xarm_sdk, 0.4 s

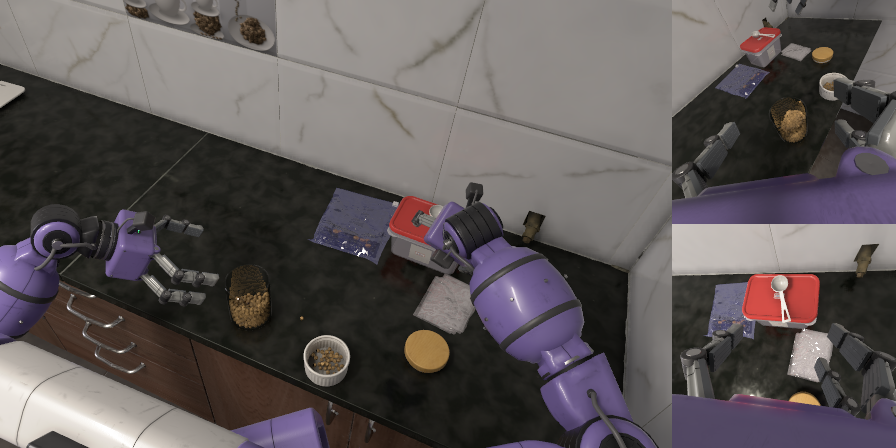R 451 -626 197, 56 -30 -77, -72 -63 -28, 110. L 543 -173 205, -7 -85 -53, -100 9 0, 128. Camera -83 -146 942, 63 -28 -73, -36 -93 5
right.set_servo_cartesian([451.4, -625.8, 197.5, -160.4, -34.7, -60.4])
right.set_gripper_position(731)
left.set_servo_cartesian([543.3, -172.9, 204.8, -180.0, -58.1, -95.1])
left.set_gripper_position(850)

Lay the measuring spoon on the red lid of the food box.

right.set_servo_cartesian([415.3, -605.9, 226.9, -156.1, -39.9, -63.1])
right.set_gripper_position(850)
left.set_servo_cartesian([543.4, -172.8, 204.8, -179.9, -58.1, -95.0])
